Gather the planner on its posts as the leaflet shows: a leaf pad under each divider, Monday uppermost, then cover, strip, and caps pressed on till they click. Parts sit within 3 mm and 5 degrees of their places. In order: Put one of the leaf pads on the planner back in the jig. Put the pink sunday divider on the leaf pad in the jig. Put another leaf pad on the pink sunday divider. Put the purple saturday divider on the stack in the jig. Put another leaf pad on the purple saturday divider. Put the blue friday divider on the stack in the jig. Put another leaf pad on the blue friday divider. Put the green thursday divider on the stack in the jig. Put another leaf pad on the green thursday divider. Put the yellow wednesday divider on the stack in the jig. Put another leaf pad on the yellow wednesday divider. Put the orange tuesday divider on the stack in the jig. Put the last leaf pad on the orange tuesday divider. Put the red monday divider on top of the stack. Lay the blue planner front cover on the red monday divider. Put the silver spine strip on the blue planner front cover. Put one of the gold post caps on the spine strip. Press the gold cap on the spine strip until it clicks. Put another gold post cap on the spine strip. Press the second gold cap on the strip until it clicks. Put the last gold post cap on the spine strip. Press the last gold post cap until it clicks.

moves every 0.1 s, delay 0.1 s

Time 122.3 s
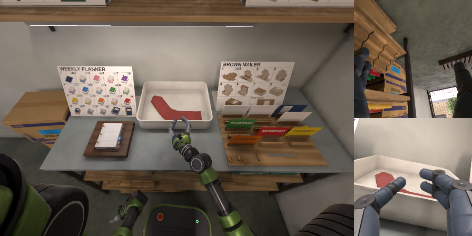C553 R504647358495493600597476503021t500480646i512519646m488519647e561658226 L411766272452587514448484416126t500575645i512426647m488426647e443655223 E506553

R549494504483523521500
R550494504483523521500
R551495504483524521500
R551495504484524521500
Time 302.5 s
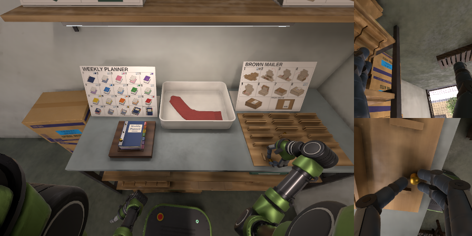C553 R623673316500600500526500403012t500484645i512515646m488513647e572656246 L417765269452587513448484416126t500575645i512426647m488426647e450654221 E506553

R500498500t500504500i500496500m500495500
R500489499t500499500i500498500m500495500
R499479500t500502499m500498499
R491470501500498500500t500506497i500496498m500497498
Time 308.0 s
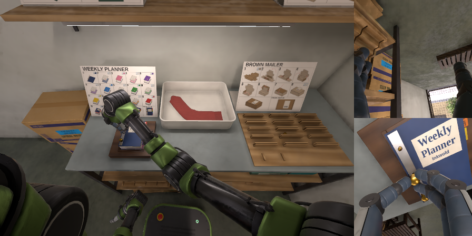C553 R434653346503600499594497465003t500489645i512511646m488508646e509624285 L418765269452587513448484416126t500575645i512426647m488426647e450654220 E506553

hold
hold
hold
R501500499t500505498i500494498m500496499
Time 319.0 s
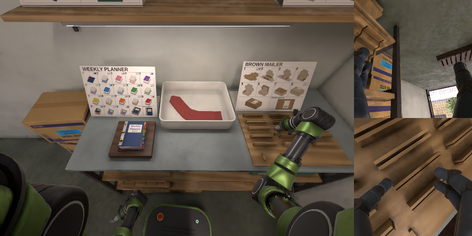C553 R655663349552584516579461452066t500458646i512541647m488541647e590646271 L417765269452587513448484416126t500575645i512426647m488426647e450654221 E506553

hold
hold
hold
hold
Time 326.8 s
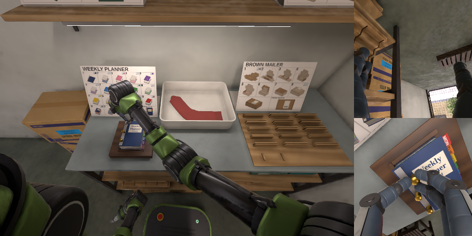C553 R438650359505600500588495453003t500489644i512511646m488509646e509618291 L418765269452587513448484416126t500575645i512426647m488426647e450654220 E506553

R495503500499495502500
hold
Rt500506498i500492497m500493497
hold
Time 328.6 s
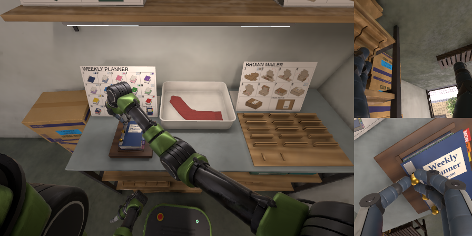C553 R434653359503600499591497460003t500489645i512511646m488508646e507616292 L418765269452587513448484416126t500575645i512426647m488426647e450654220 E506553

R501504499
hold
hold
hold
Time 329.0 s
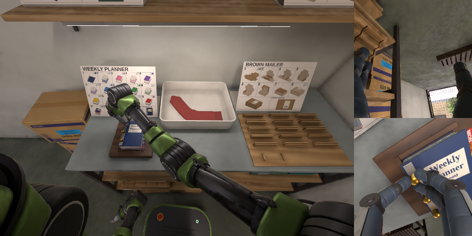C553 R434655359503600499591497460003t500489645i512511646m488508646e508616292 L418765269452587513448484416126t500575645i512426647m488426647e450654220 E506553

R501500499t500506498i500494498m500495498
Rt500502499i500498499m500498499
R501498499500500501500t500499500i500501500m500501500
R501494499t500498500i500502500m500502500
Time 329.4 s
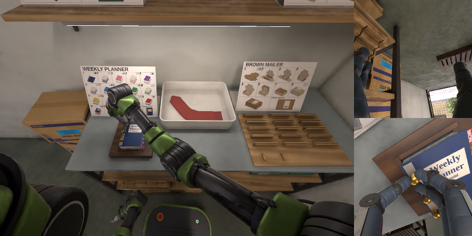C553 R434655359503600499591497460005t500488645i512511646m488509646e508616292 L418765269452587513448484416126t500575645i512426647m488426647e450654220 E506553

R504488498501499502500t500497500i500503500m500503500
R507485496501499503500t500496500i500504500m500504500
R514487494t500490500i500511500m500512500
R518492492i500509500
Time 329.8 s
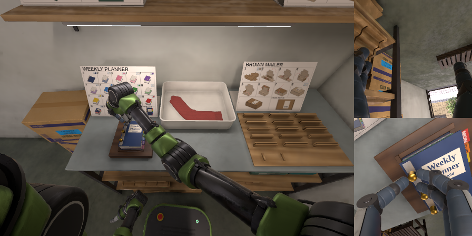C553 R435651358501600500592499460013t500484645i512515646m488513646e509618291 L418765269452587513448484416126t500575645i512426647m488426647e450654220 E506553

R518498493
R513502495
R507505497
R504507498500500500500
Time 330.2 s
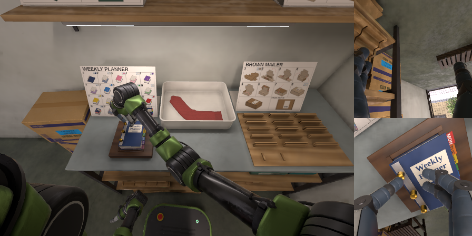C553 R440651357500600500592500460029t500476645i512523646m488522646e512622290 L418765269452587513448484416126t500575645i512426647m488426647e450654220 E506553

R502508498
R502508498
R503509498
hold
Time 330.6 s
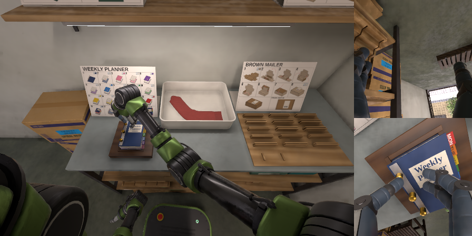C553 R441652357499600501592501460029t500477645i512523646m488523646e513624289 L418765269452587513448484416126t500575645i512426647m488426647e450654221 E506553

Rt500499501
R502506498
R501501499t500499502
R500495499
R500491499
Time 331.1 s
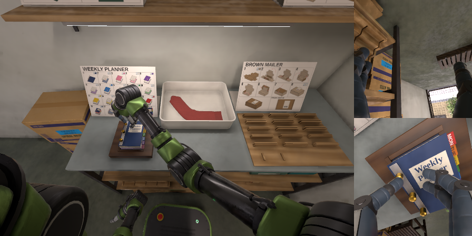C553 R441652357499600501592501460029t500477645i512523646m488523646e513624289 L418765269452587513448484416126t500575645i512426647m488426647e450654221 E506553

R500487499t500498501
Rt500499500
Rt500500499
Rt500501499
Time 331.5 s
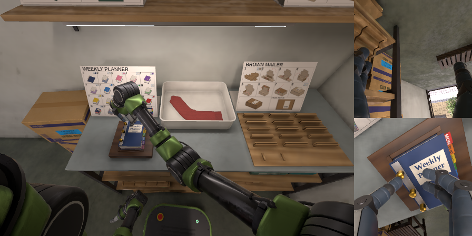C553 R441649356500600500592500460030t500475646i512523646m488523646e512623290 L418765269452587513448484416126t500575645i512426647m488426647e450654220 E506553

R501498499
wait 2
R510486499500503500500t500492500i500509500m500509500
R521474500501506500500t500490500i500510500m500510500
R539467501501508500500
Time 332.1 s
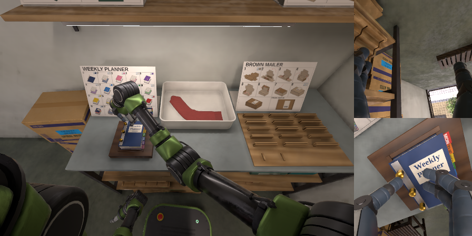C553 R441648356500600500592500460033t500474646i512525646m488524647e512622290 L418765269452587513448484416126t500575645i512426647m488426647e450654220 E506553

R552469502501509500500m500504500
R562475502500510499500
R567480502500510499500
R569487502500510499500
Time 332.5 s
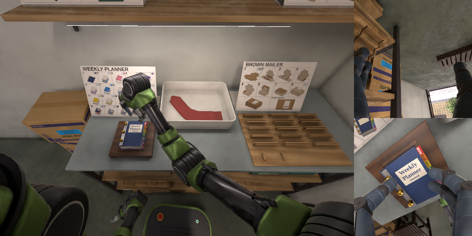C553 R456638357500600501587501451049t500466646i512533646m488532647e518627290 L418765269452587513448484416126t500575645i512426647m488426647e450654220 E506553

R570492502500510499500
R571497503500510499500
R571499503500510499500
R571501503500510499500
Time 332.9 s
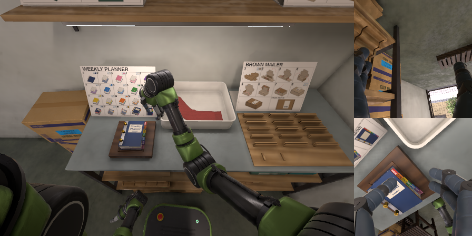C553 R479635358500600502581501441049t500466646i512533646m488532647e528633290 L418765269452587513448484416126t500575645i512426647m488426647e450654220 E506553

R571500502500510499500
R571501502499510500500
R571502503499510500500
R570507503499510500500
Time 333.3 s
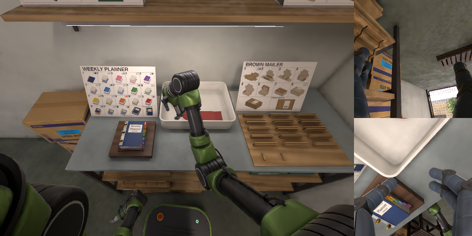C553 R502635360500600502573501432049t500466646i512533646m488532647e539638289 L418765269452587513448484416126t500575645i512426647m488426647e450654220 E506553

R568512503499510500500
R564520502499510500500
R559526502499510500500
R547530501500508500500
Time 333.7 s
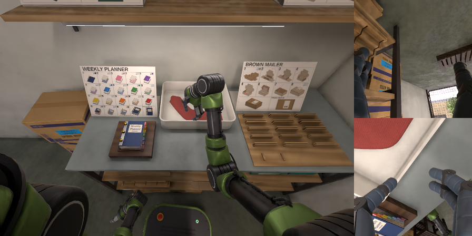C553 R525639361500600500565500424049t500466646i512533646m488532647e550642286 L418765269452587513448484416126t500575645i512426647m488426647e450654220 E506553

R533530500500507500500
R518521500
R508511500
R502503500500501499500
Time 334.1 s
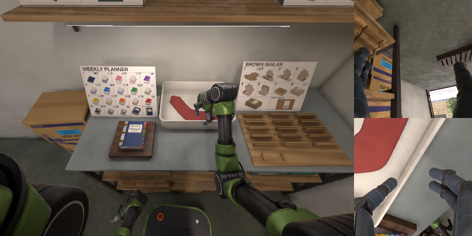C553 R538648362499600500558500419049t500466646i512533646m488532647e556646281 L417765269452587513448484416126t500575645i512426647m488426647e450654220 E506553

hold
R500499499
hold
hold
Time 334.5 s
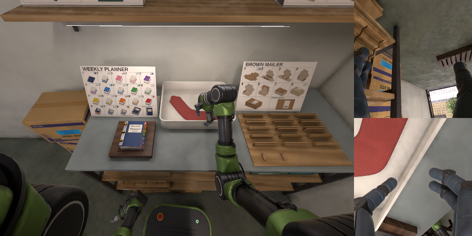C553 R539649362500600500557500418049t500466646i512533646m488532647e556646280 L418765269452587513448484416126t500575645i512426647m488426647e450654220 E506553

hold
hold
R499499499
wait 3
R500512498
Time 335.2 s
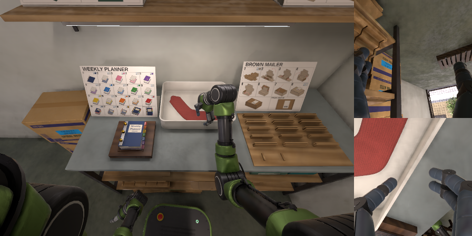C553 R538649362500600500557500418049t500466646i512533646m488532647e556646280 L418765269452587513448484416126t500575645i512426647m488426647e450654220 E506553

R500523496
R500533494
R500533492500500501500
R500523491
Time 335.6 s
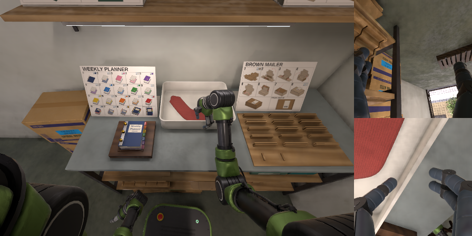C553 R538656361500600500557500418049t500466646i512533646m488532647e557648277 L418765269452587513448484416126t500575645i512426647m488426647e450654220 E506553

R500512490
R500503488
R499500485
R499500482
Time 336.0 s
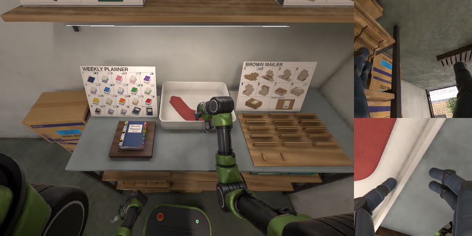C553 R538661358499600500557500418050t500465646i512533646m488532647e557651271 L417765269452587513448484416126t500575645i512426647m488426647e450654220 E506553

R499500479
R499499475
R499500471
R499499468t500501500
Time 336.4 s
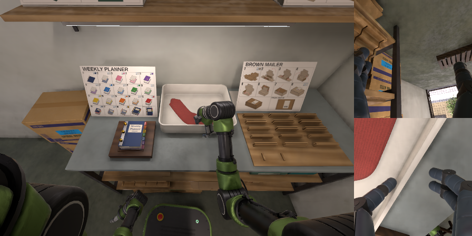C553 R538661351499600500557500418050t500465646i512533646m488532647e558652266 L418765269452587513448484416126t500575645i512426647m488426647e450654220 E506553

R500500465
R500499463
R499500462
R499499462
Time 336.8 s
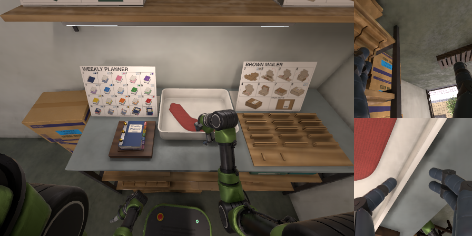C553 R538661340499600500557501418050t500466646i512533646m488532647e558655257 L418765269452587513448484416126t500575645i512426647m488426647e450654221 E506553

R499500464
R499499467
R499499471
R499499475
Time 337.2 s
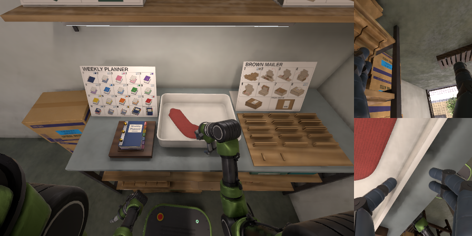C553 R537661328499600500557501418050t500466646i512533646m488532647e560657247 L418765269452587513448484416126t500575645i512426647m488426647e450654221 E506553

R499500478
R499500481
R500500484t500501499
R500499489
